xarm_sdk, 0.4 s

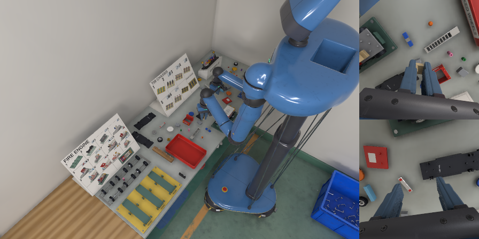R 451 -152 105, -1 1 -100, 7 100 1, 65. L 392 90 129, 0 1 -100, 69 72 0, 15. Base. Camera -119 1044 1444, 37 -50 -78, -80 -60 0
right.set_servo_cartesian([451.3, -151.8, 104.7, 179.7, -0.4, 175.9])
right.set_gripper_position(591)
left.set_servo_cartesian([391.9, 89.9, 129.1, 179.8, -0.2, 136.5])
left.set_gripper_position(137)
base.move(0.0, 0.0, 0.0)

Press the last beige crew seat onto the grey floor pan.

right.set_servo_cartesian([490.0, -187.0, 100.3, 180.0, -0.2, 149.4])
left.set_servo_cartesian([326.2, 20.5, 130.5, 180.2, -0.2, 162.4])
left.set_gripper_position(2)
base.move(0.0, -0.1, 0.0)
